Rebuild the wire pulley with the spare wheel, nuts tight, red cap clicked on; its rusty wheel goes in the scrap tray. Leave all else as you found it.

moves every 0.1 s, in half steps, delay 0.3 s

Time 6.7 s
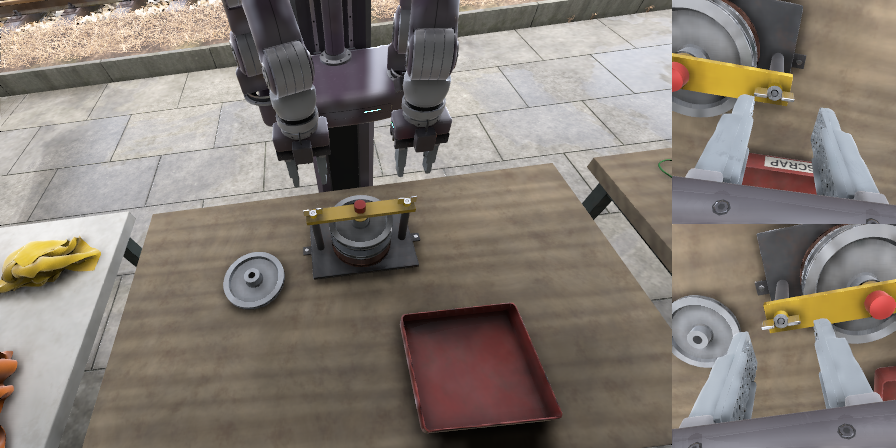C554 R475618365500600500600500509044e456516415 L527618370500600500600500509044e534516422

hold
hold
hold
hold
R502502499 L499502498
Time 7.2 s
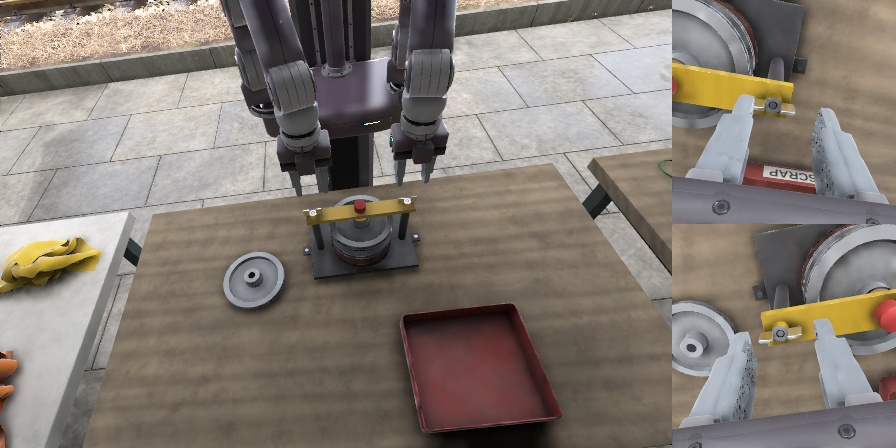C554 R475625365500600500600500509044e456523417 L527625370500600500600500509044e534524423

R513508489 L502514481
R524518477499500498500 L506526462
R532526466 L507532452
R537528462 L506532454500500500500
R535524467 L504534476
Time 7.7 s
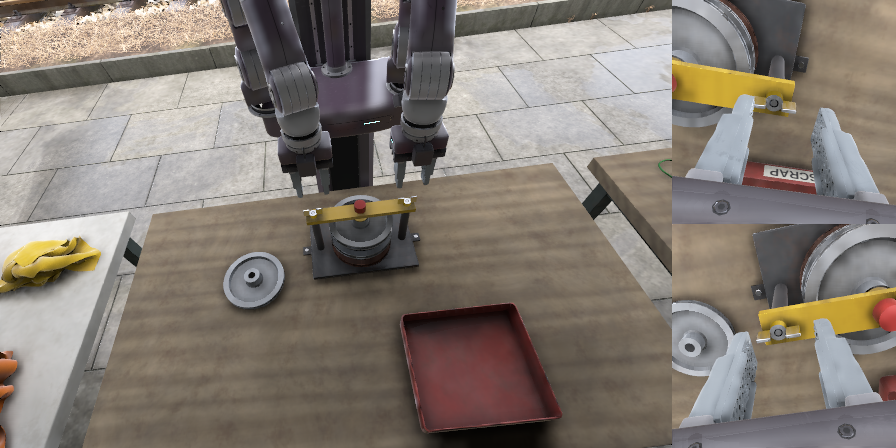C554 R476626364500600500600500509044e457524415 L527626368500600500600500508044e534525421

R526520476 L505534497
R514524488 L531520509499496498500
R504530503 L557504516500492500500
R502522530499496498500 L543498537498490501500
R499506556500492500500 L513498558499492498500
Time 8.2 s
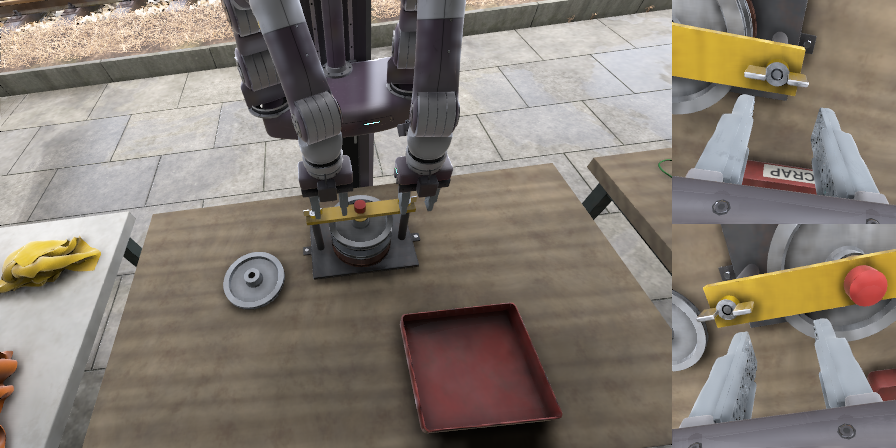C554 R485633355500600500600500509044e463531405 L529636359500600501600500509044e534531410

R490498570500492500500 L492496569499492498500
R480498568500492500500 L478496569502492499500
R457498539500492500500 L454496538502492499500
R438498502500492500500 L438498502502492499500
R455500467502492499500 L456500466503492501500
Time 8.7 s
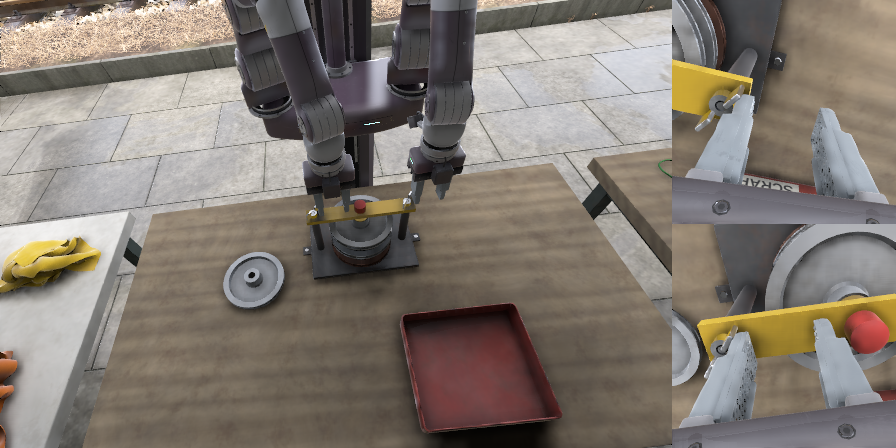C554 R485637364500600500599500513044e463529408 L536636369500600500599500517044e537527417

R482500446503492501500 L486500444501492502500
R508498436501492502500 L511500437498492501500
R525498438498490501500 L524498441498492501500
R547498472498490501500 L548500474500490500500
R560496513498492501500 L561498515498490501500
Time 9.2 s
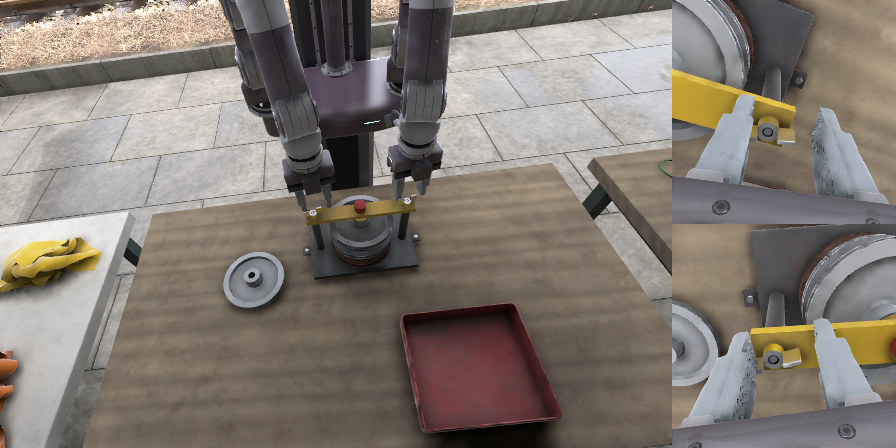C554 R475637363501600501598499521044e458529408 L527636368500600501597499524044e533529415

R541496547498492501500 L537496548498492501500
R508496565497492499500 L506496566499492498500
R483498569499492498500 L481496570501492497500
R466500562502492499500 L466498562502492499500
R448498526502490499500 L447498524500492500500
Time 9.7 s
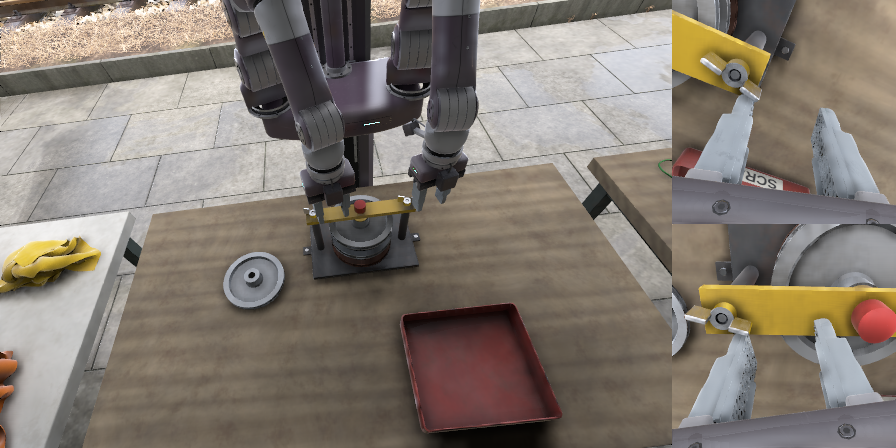C554 R485637359500600500596500530044e464531406 L537636364499600500595501533044e538529414

R438498488502492499500 L439498485500492500500
R464500458500492500500 L464498458502492499500
R497500444501492502500 L498498443501492502500
R520498441499492503500 L522500440501492502500
R536498446498492501500 L537500448498492501500
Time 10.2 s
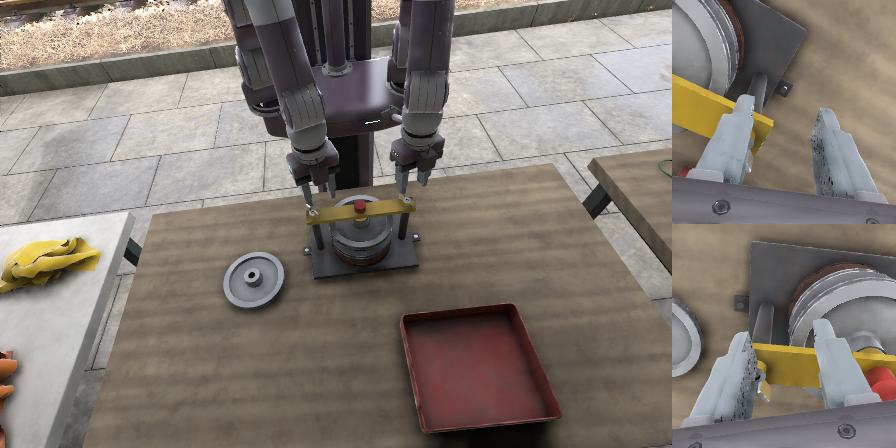C554 R476637369501600500593499538044e458527412 L527636374500600500591500540044e533526419

R553498485498490501500 L552500488498492501500
R557496525498490501500 L556498528500490500500
R531496554499492498500 L529496555499490498500
R494498565499492498500 L493496563499492498500
R469498564500492500500 L468496565499492498500
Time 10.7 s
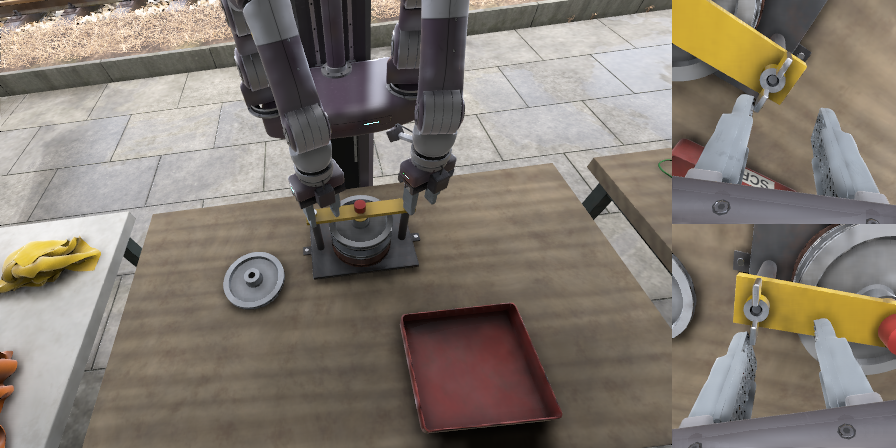C554 R480637356500600501590500544044e462531404 L531636361500600501589500546044e536530412

R455498553502492499500 L455498553502492499500
R444498517502492499500 L444498514502492499500
R443500475500492500500 L443500475500492500500
R472500452501492502500 L473500451501492502500
R508500445501492502500 L510498444501492502500
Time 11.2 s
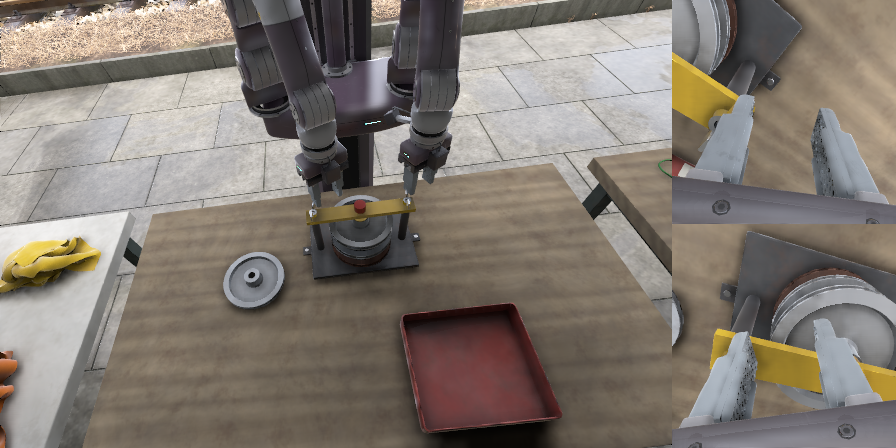C554 R482637370500600499586500552044e460526413 L533636375500600500584500554044e535525421

R533498446500492500500 L534498447500492500500
R545496455498490501500 L546500457498492501500
R555498495498490501500 L554500496498492501500
R554498536497492499500 L552496537498492501500
R520496559499492498500 L519494560499492498500
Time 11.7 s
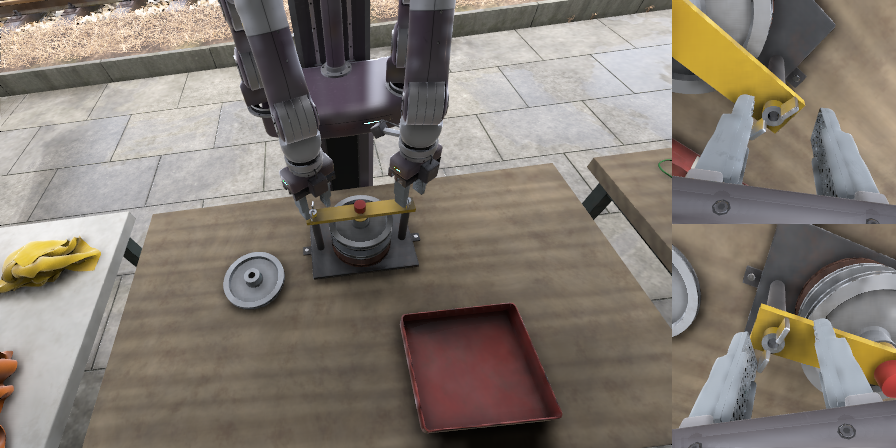C554 R476636360501600501581499559044e459529407 L528635366500600501579499561044e534529414

R482496563500492500500 L480496563501490497500
R457498557500492500500 L456498555501492497500
R445500543502492499500 L445498543502492499500
R442498504502490499500 L444498503500492500500
R447498466500492500500 L449498465501492502500
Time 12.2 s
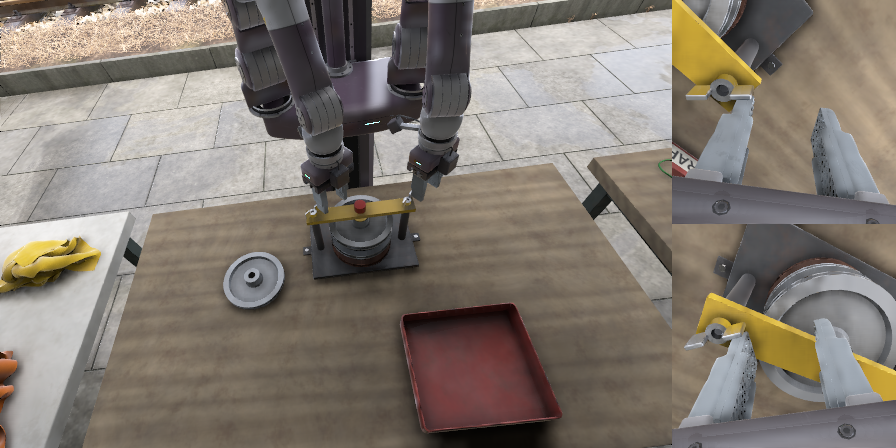C554 R484636367500600499575501566044e462528411 L535635372500600500573500568044e537526419

R483500448501492502500 L482500446501492502500
R520500446501492502500 L520500446501492502500
R542498455500492500500 L544498454498492501500
R554496464498492501500 L553498467498492501500
R555498507498490501500 L554498509500490500500
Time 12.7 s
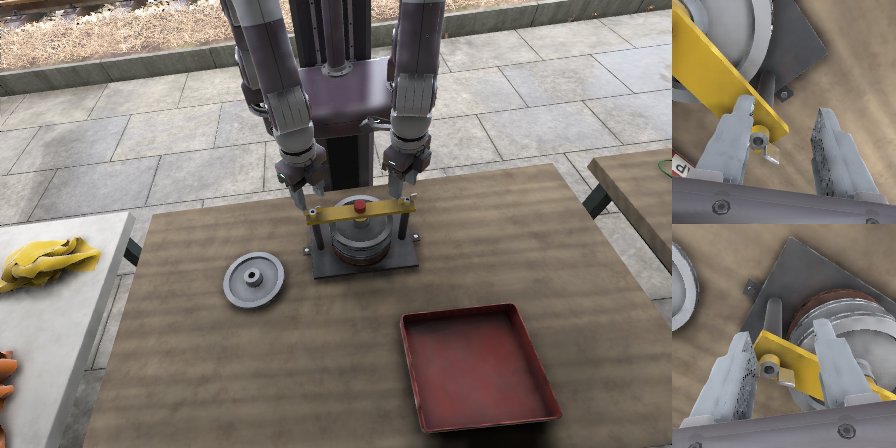C554 R472636366501600500569499572044e457527411 L524635371501600501568499573044e532527417

R545498545497490499500 L544498548499490498500
R509496563499492498500 L509496563499492498500
R471496559500492500500 L470496557500492500500
R447498546500492500500 L447498546500492500500
R438500533502492499500 L440498532502492499500
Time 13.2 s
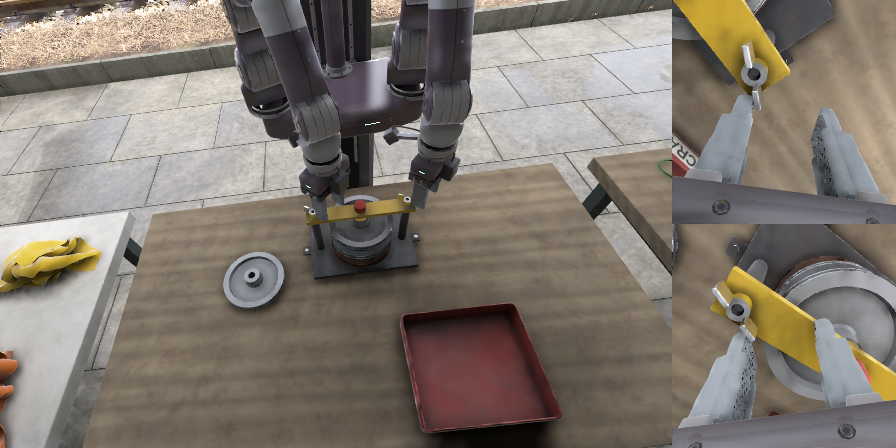C554 R485636362500600500563500578045e463529409 L536635368500600500561500579045e537528417

R443500493502492499500 L443496493502492499500
R455498455500492500500 L455498455500492500500
R495498445501492502500 L494500443500492500500
R525500452501492502500 L525500452499492503500
R522500467498494501500 L523500469
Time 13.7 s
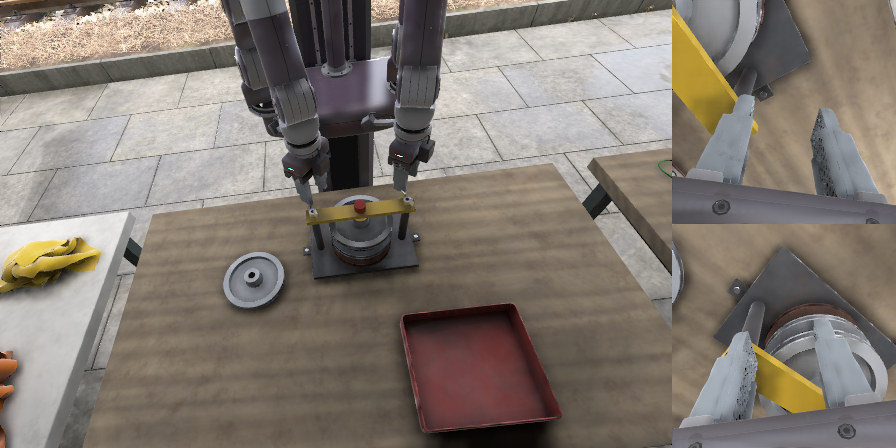C554 R473636372501600500557500582044e456526414 L524635377501600500555499584044e532526421

R508498480 L506500481
R499496494 L499498494499500498500
hold
hold
R501500502500500500460 L499498503500500500460
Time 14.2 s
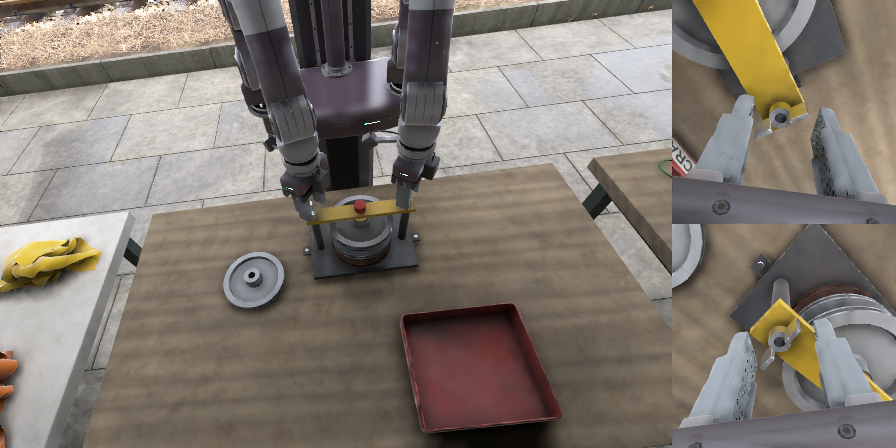C554 R474636361500600500552499586044e457529408 L526635366499600501550500586044e533529415

R500500500500500500460 L500500500500500500460
R500498500500500500461 L501500502500500500466
hold
hold
hold
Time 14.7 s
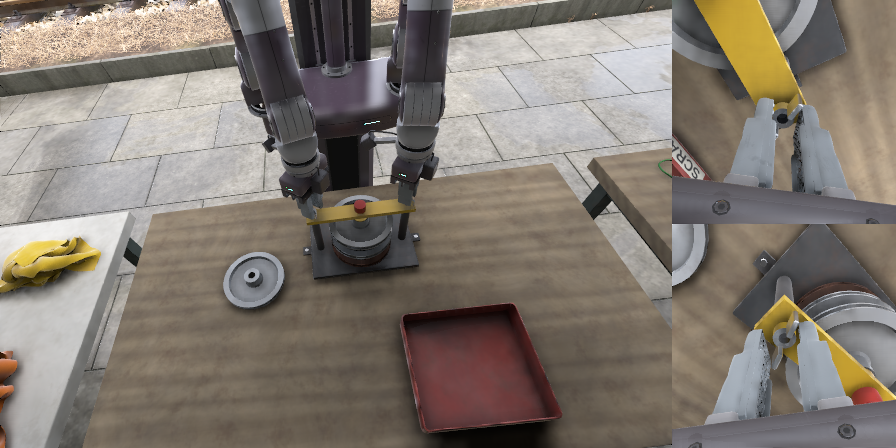C554 R474636360501600500552500586024e457529408 L525635366500600501550499586018e532529414

hold
hold
R502498504 L501498502
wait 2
R502496504500458500500 L501496502500458500500
R502496504500416500500 L501496502500414500500
R502494504500400500500 L501494502499400498500
R502494504500398500500 L501494502499400498500
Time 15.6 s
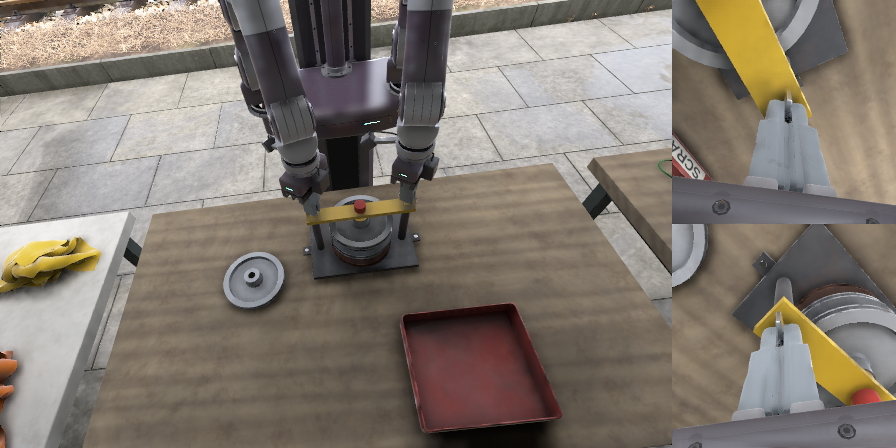C554 R474636360500600500551500586003e457529408 L525635366500600500550500586003e532529415

R501492502500398500500 L501492502499398498500
R501492502500398500500 L502492504501398497500
R501496502499400498500 L502496504500400500500
R501498502499406498500 L501498502499406498500
R499498503500440500500 L498498501499440498500
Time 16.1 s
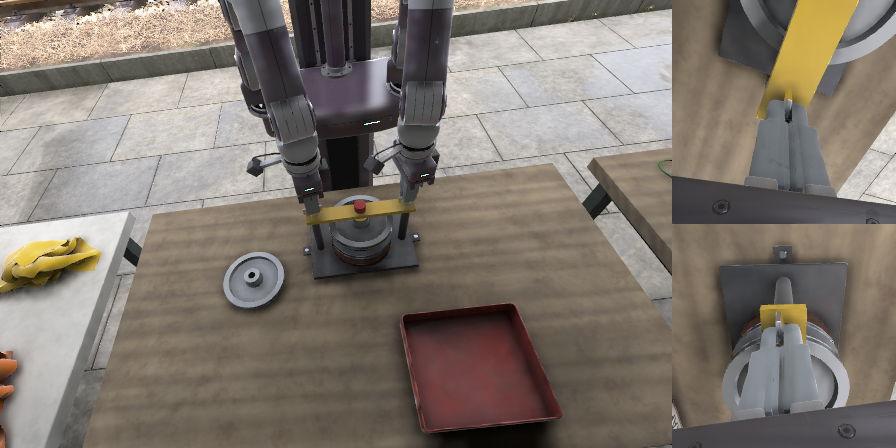C554 R474635360500600500466500594003e457529408 L526634366500600500464500593003e533529415

L498498501500478500500
hold
hold
R501492502 L501486502
R501486502 L502474504500502500500
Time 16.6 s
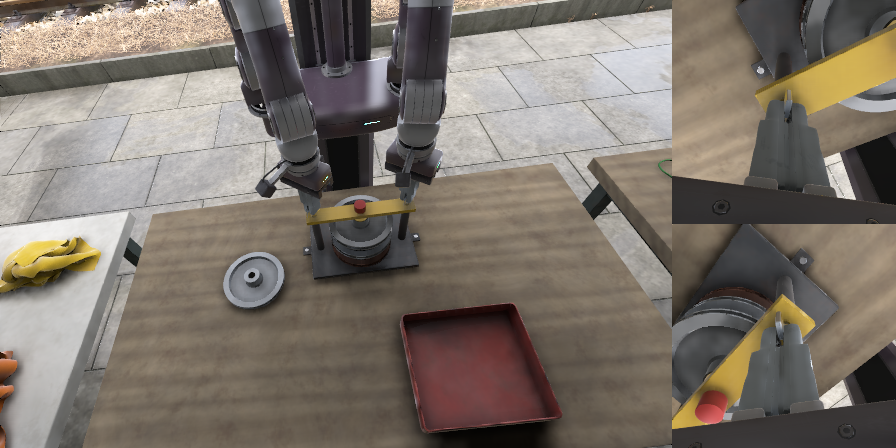C554 R474635360500600500416500555003e457528408 L526634366500600500415500553003e533529415

R499478503 L512474501500510500500
R496474502 L524484499500520500500
R486478503500510500500 L540500496500526500500
R475486503500520500500 L553512494500530500500
R458500505500528500500 L559522493500534500500
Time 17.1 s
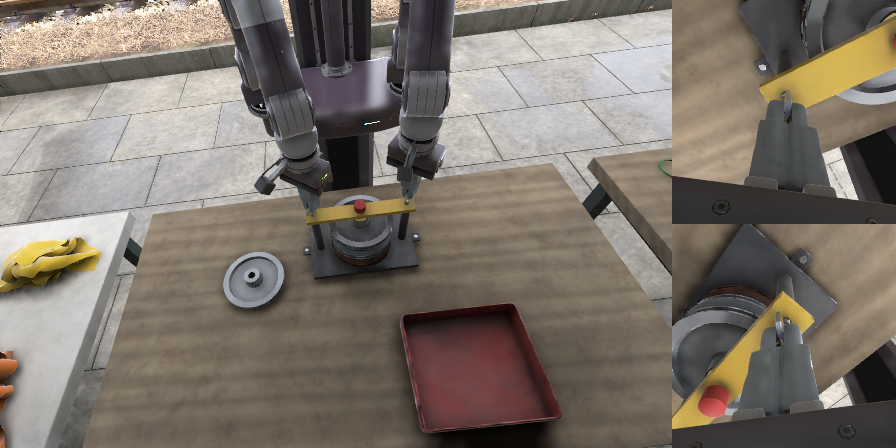C554 R474632361501600500417500555003e457527410 L527630366500600500417500556003e533527417

R445514505501534502500 L561526492499534498500
R437522504499538503500 L562528494499534498500
R436526505498536501500 L561530492500534500500
R434528506500536500500 L562532494500532500500
R432532507501536502500 L564534493499532498500
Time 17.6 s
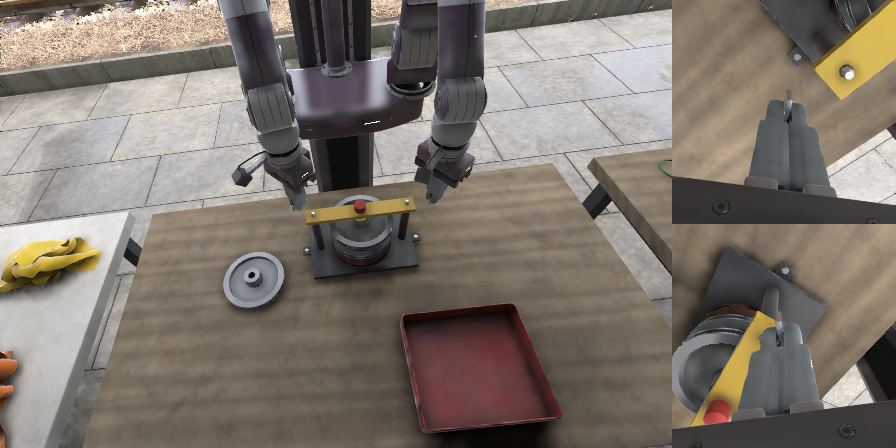C554 R465631361501600500429500571003e453526411 L541634363500600501436499577003e539529414

R432534507499536503500e474508475 L565536492497534499500e517516485
R431536505499536503500e486502485 L565536492499534498500e539524470
R431536505500538500500e467516474 L565536492500534500500e521514479
R433538504500536500500e481510485 L564538493500534500500e540532473
R432538507501536502500e464522473 L565538492500534500500e523522484
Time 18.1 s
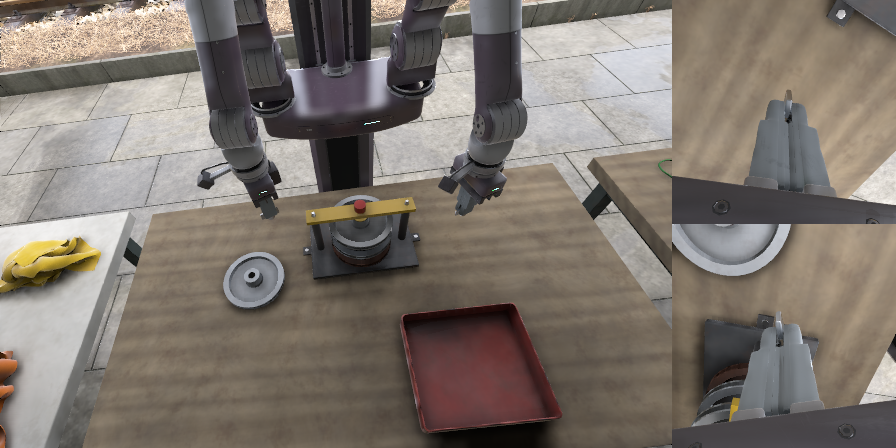C554 R447639362501600500458500591003e445528407 L558643361500600500464500593003e548535407

R431538505501538502500 L566536490497532499500e539538479
R435540503499536503500 L564536490497532499500e541538480
R436542505499536503500 L565536492500534500500e541540480
R437544504498536501500 L565536492500534500500e540542482
R442546504498536501500 L563536491499532498500e539542485
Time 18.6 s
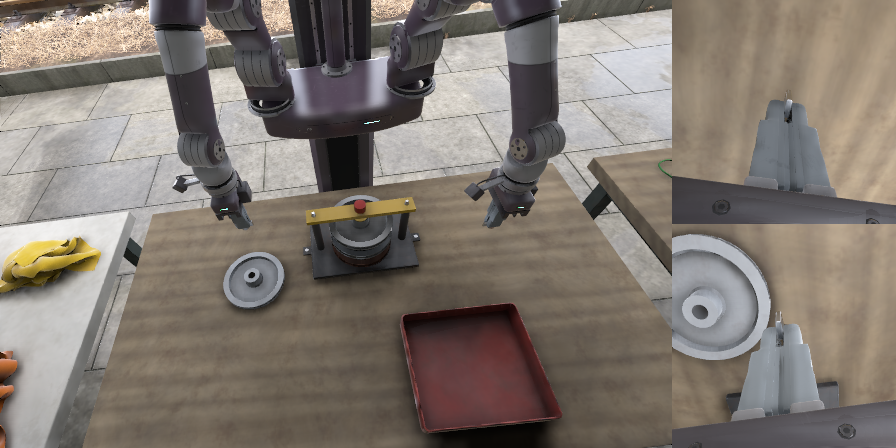C554 R429650363501600500491500600003e435533401 L576653358500600500494500600003e560544401

R451542504501532502500 L555530493499528498500
R464538504501526502500 L544524494499524498500
R477532503500518500500 L532518497499516498500
R487524502498512501500 L521510498497510499500
L511504499498506501500
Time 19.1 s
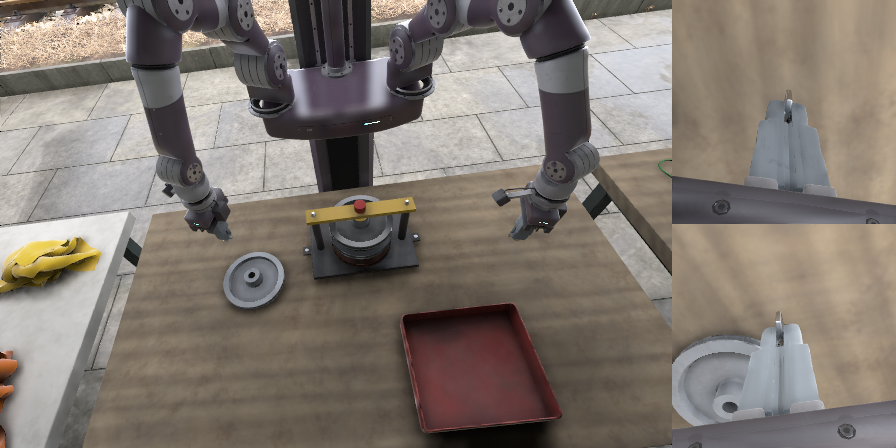C554 R413662364501600500524500597003e424542395 L593663356500600501524499597003e571555396

R499502503 L503500501500502500500
hold
hold
hold
hold
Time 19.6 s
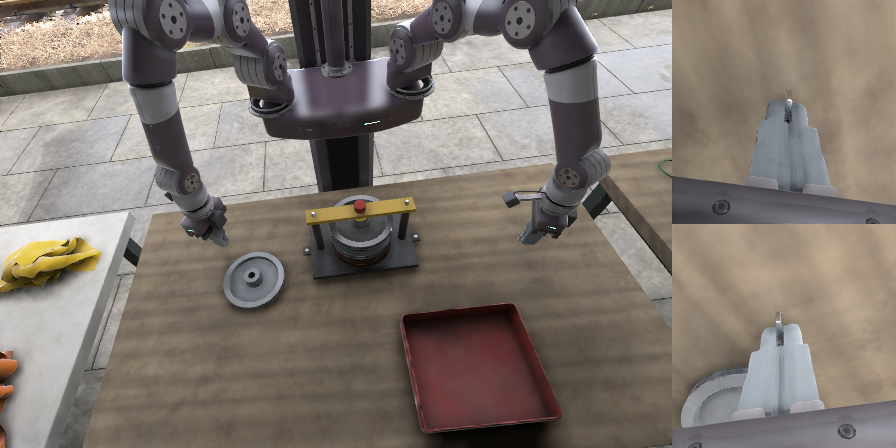C554 R410668364500600500534500594003e421546392 L598667355500600500533500594003e574558396

hold
R498498501
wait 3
R500510500 L499510503
R500522500 L499522503
R500528500 L498526501
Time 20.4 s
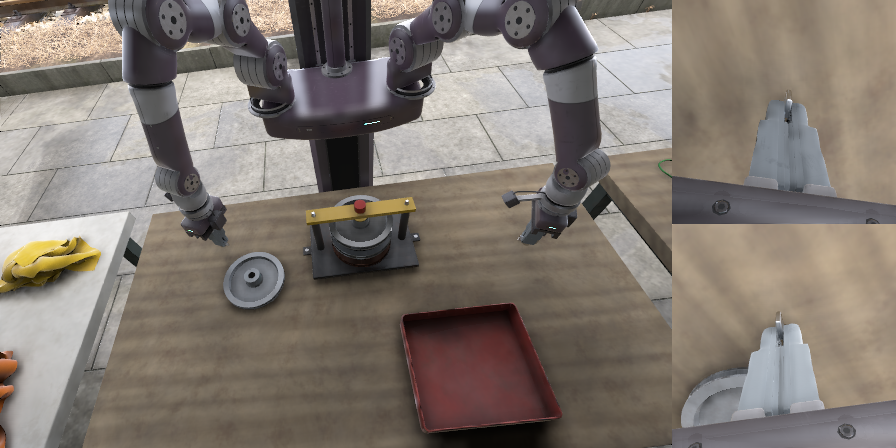C554 R409668364500600500534500594003e421546392 L598666355500600500533500594003e574558396

R499524503 L498522501
R499516503 L499516503
R499508503 L499508503
L499504503
R500502500500500500527 L499500503500500500527
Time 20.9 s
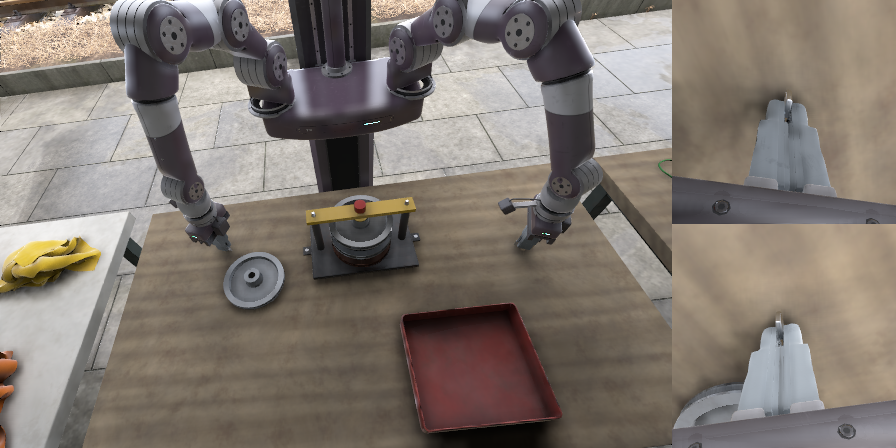C554 R409674364500600500534500594003e420551389 L598672355500600500533500594003e575562394

hold
hold
R499498503
R500494504 L501496502
R499480503 L501482502
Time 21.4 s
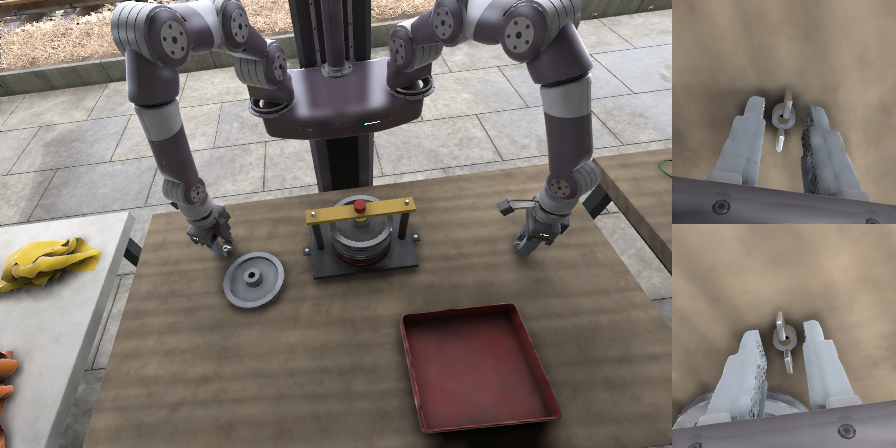C554 R410675364500600500534500594030e420552388 L598673355500600500533500594030e575563394

R501464502500500500518 L499466503500500500528
R508450503500504500500 L494462505
R521440503500506500500 L487464506500502500500
R543434501500508500500 L480462510
R563432500500510500500 L474460515500502500500
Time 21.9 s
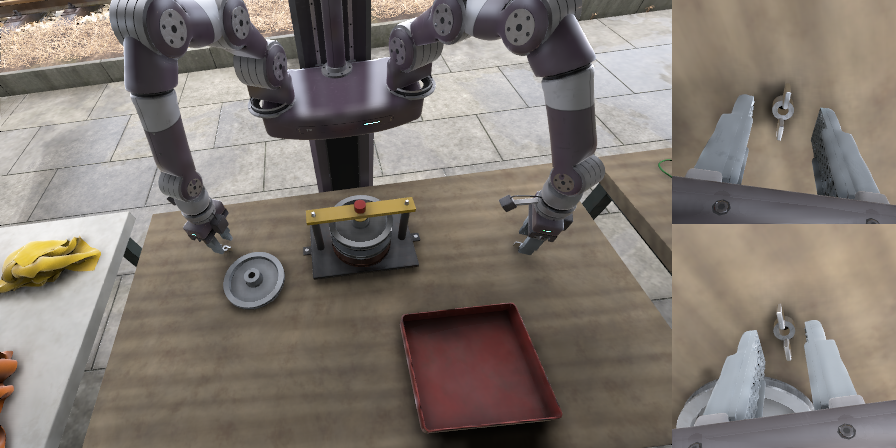C554 R410670364500600500534500594046e421549390 L598669355500600500533500594057e574560395

R577436502502512499500 L469460518500502500500
R582442504502512499500 L468460516500504500500
R586450502501512497500 L466460517
R589454500501512497500 L466462517501502502500
R591456500501512497500 L466464517501502502500
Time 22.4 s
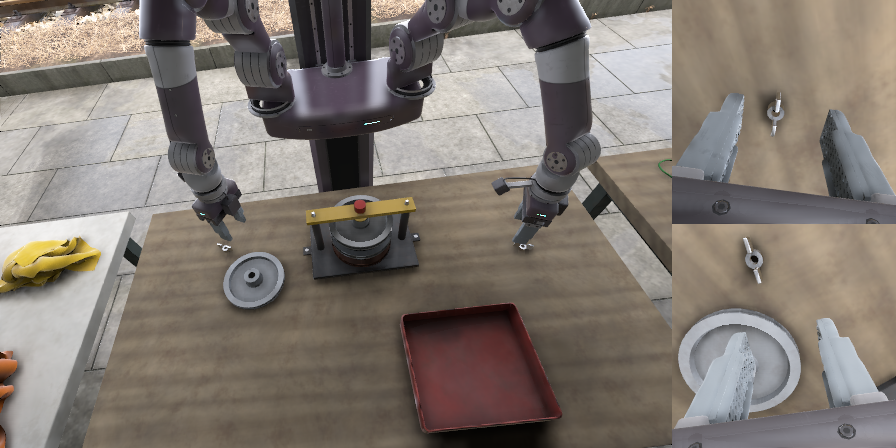C554 R423654364499600500542501591048e432536399 L592660358500600500535500594058e569551399

R594458500499512498500 L464464518
R594462500499512498500 L463464520500502500500
R595464502501510497500 L465464520500502500500
R594464500501510497500 L464464518501504502500
R594464500501512497500 L464464518
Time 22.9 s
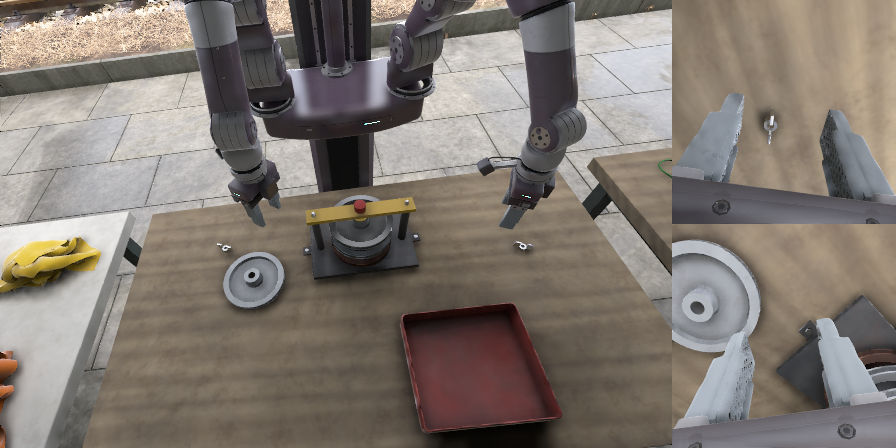C554 R449640363499600499553501585048e446528407 L582649363500600500537500593058e562541404

R597466501501512497500 L462464519500502500500
R597468499501512497500 L462466519500502500500
R596472500501512497500 L462466519
R596476500499512498500 L464466518501502502500
R585484500499512498500 L468470516
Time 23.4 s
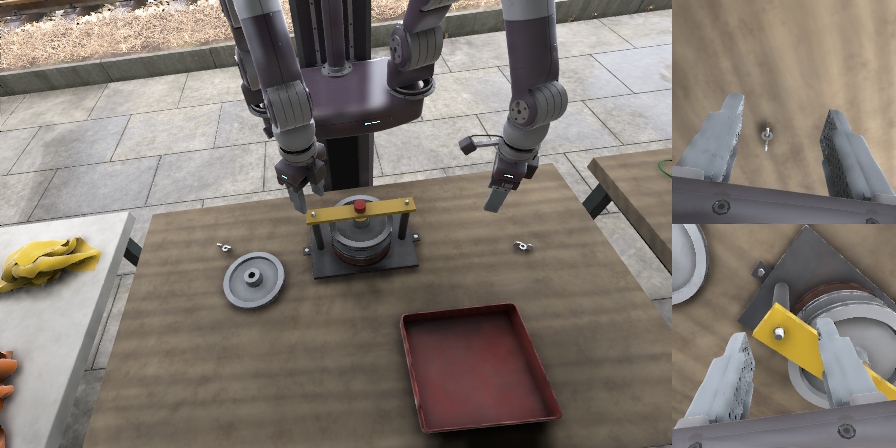C554 R475631363500600500561501579048e456526412 L572639367501600500539500592058e555533412

R572494500501510497500 L475476512500502500500
R549506500501508497500 L480482510500502500500
R527514500 L486486507
R510510502499502498500
L496496502
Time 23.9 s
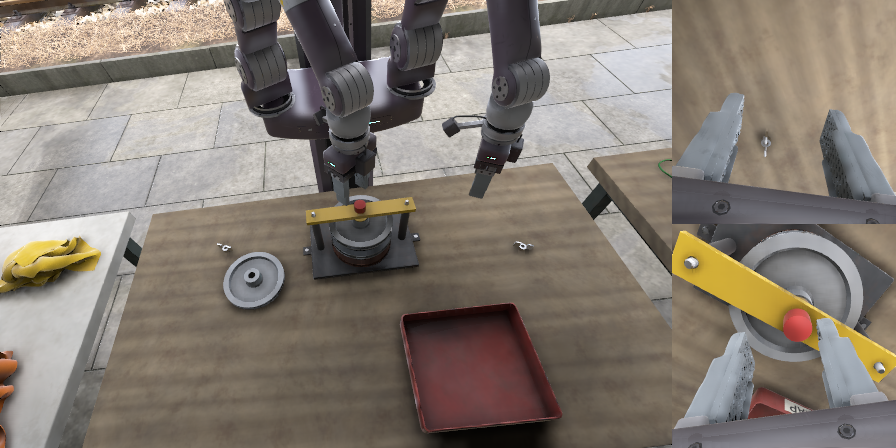C554 R498627363500600500569500572048e466528412 L564632371500600499541500591058e549527419

hold
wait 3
L496498502
hold
hold
hold
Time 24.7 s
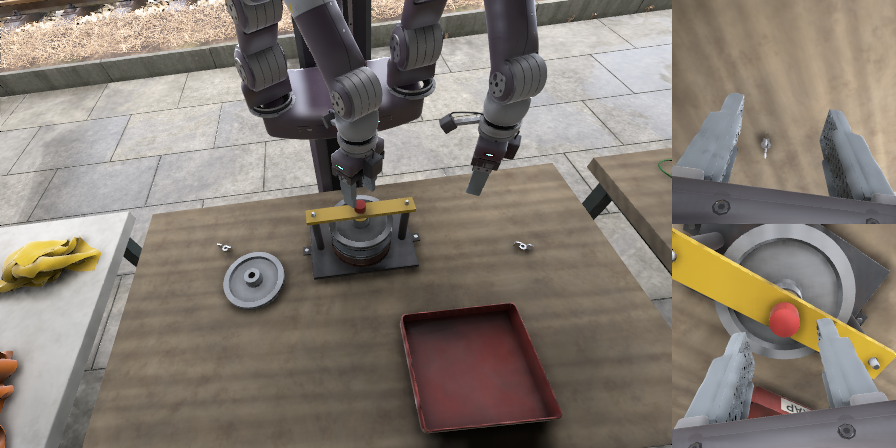C554 R500628363500600500570500571048e468530410 L563631372500600500541500591058e548526420

R499516503
R499536503
R499542503
R499538503
R499526503
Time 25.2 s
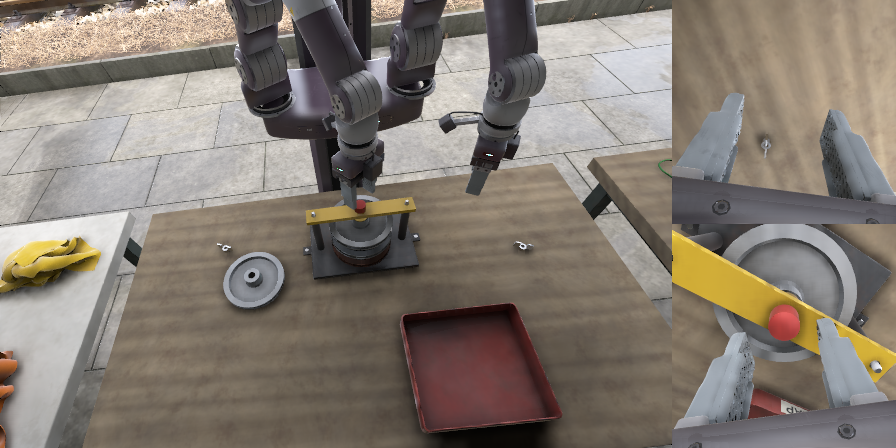C554 R500631363500600500570500571048e469530410 L563631372500600500541500591058e548526420

R499514503500500500500
hold
R498500501
R498498501500502500460
R498498501500502500460 L498498501
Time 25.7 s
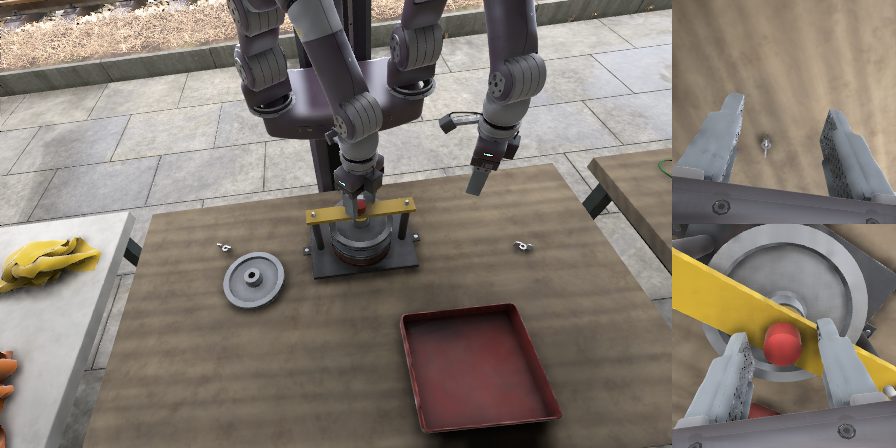C554 R500639363500600500570500571048e471534406 L563631372500600500541500591058e548526420

R499498503500500500464
R499498503
L496498502
R499490503 L485498501500498500500
R499478503 L470498499500494500500
R497460504 L457498499500490500500
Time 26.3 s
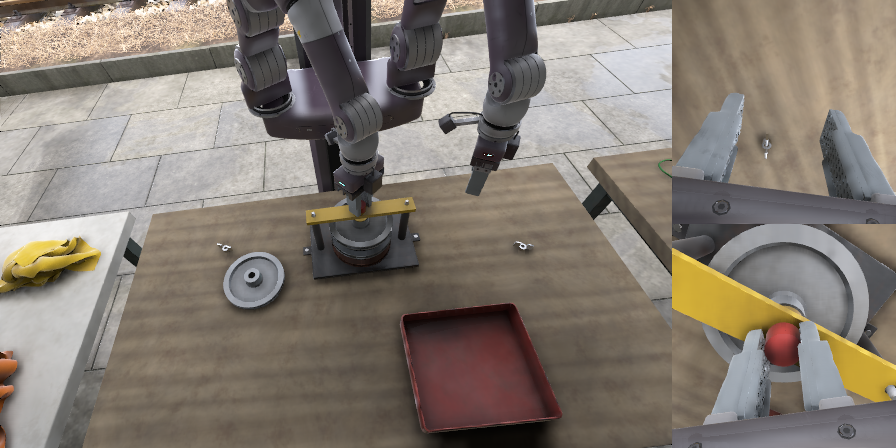C554 R500639363500600500571500570025e471534406 L562631371500600500541500591058e548526420

R494452501 L445498498500486500500
R479460488 L437498493500484500500
R461474470 L431498492500484500500
R440492451 L428500491500484500500
R426510441 L428500491500484500500
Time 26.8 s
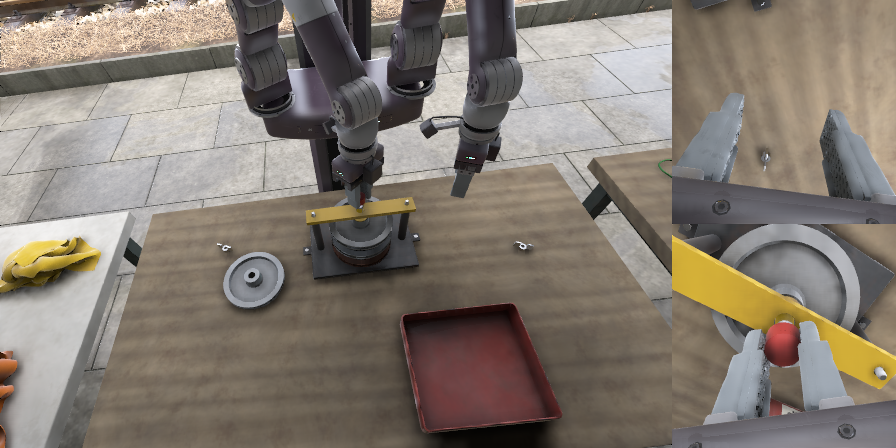C554 R499631363500600500571500571025e469531409 L552631370500600500533500594058e544526420

R420520437 L427498492500484500500
R421528439 L428498493499484503500
R424538442 L430498494499484503500
R430548445 L432498493500482500500
R438562451 L429500493500482500500
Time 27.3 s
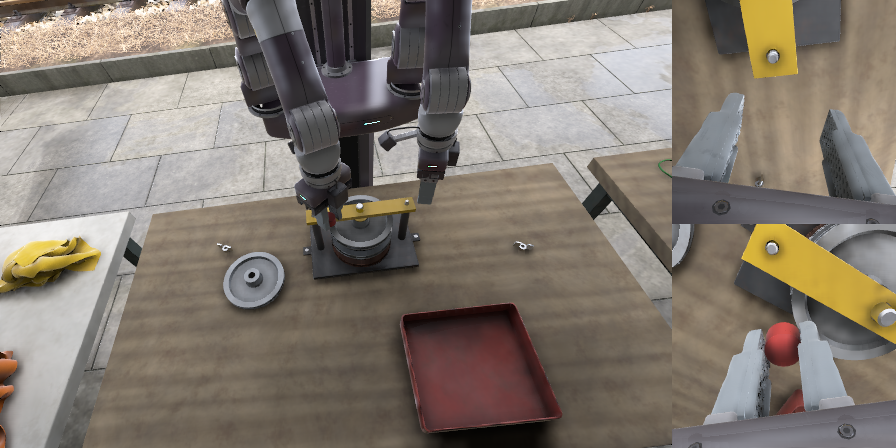C554 R482632348501600501571499571025e462533402 L533631367501600500518499598058e536526418

R446576458 L428500491499484503500
R459588467 L429498493499484503500
R471594477 L432498493500484500500
R483586488 L440500496500486500500
R493570495 L451500495499488503500
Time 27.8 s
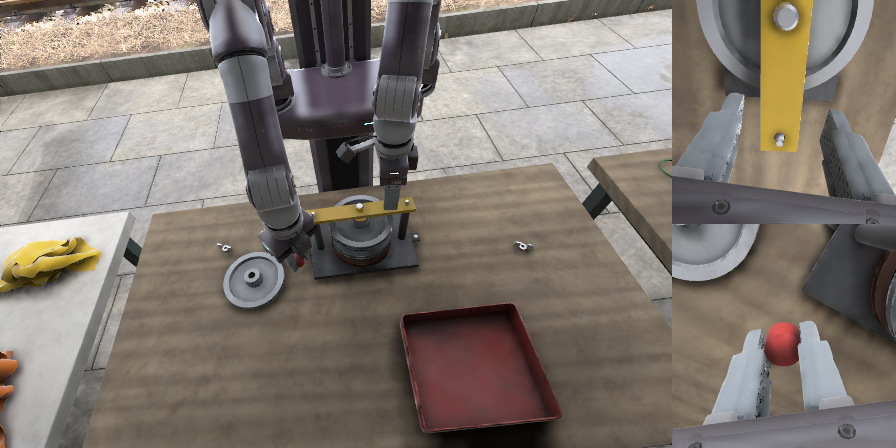C554 R465649334500600501571499571025e455544388 L514631365500600500503500600058e528528416

R497550499 L465498497499492503500
R501534502 L479498499500494500500
R501516502 L489498501
hold
R502498504500498500500 L501498502
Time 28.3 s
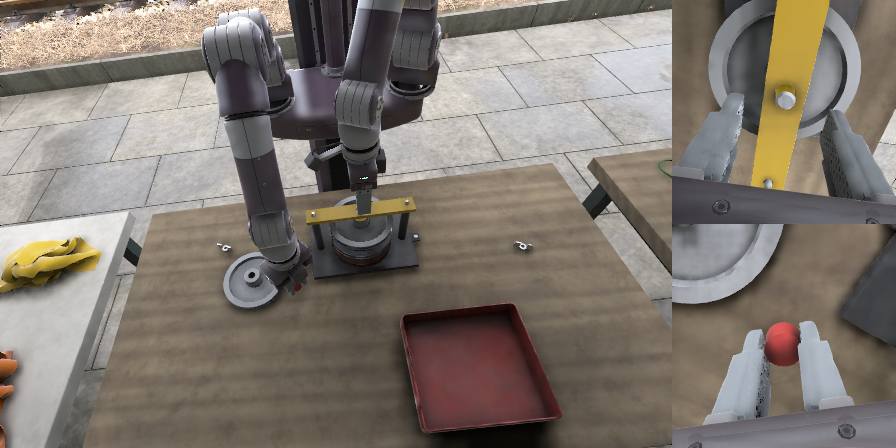C554 R461668331500600501571500571025e454558378 L500631363500600500491500600058e521531414

hold
hold
hold
hold
hold
L504498503
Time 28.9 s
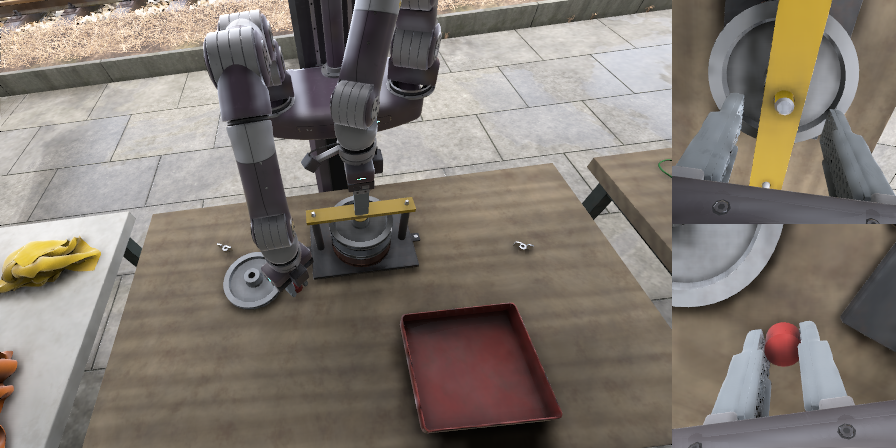C554 R461670331500600500570500571025e454560378 L499631363500600500490500600058e520531413

hold
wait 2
R502510499 L499518503
R502522499 L499536503
R502528499 L501542502
R502524499 L501538502
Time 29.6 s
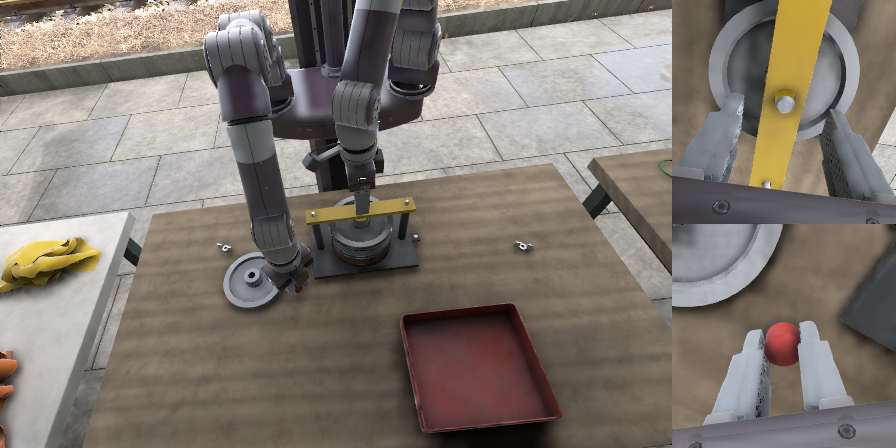C554 R461670331500600500570500571025e454560378 L499631363500600500490500600058e521531413

R501516502 L499526503498500501500
R500510504 L500514504
hold
L501500502
R501502502500500500523 L500498500500500500460
